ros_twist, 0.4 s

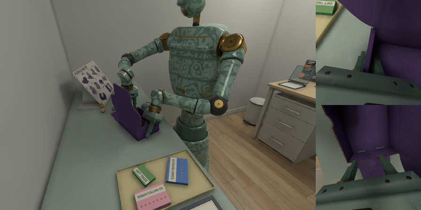R 480 -121 878, 0 0 -100, 100 0 0, 62. L 513 86 823, 56 13 -82, -3 -98 -18, 20. Base. Camera 865 596 1314, -58 -67 -46, -76 65 -1

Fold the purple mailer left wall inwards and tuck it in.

right_twist: {linear: {x: 0.000, y: 0.000, z: 0.000}, angular: {x: 0.00, y: 0.00, z: 0.00}}
right_gripper: {position: 0.063}
left_twist: {linear: {x: -0.001, y: 0.000, z: -0.010}, angular: {x: -0.01, y: 0.00, z: 0.01}}
left_gripper: {position: 0.018}
cmd_vel: {linear: {x: 0.000, y: 0.000}, angular: {z: 0.000}}
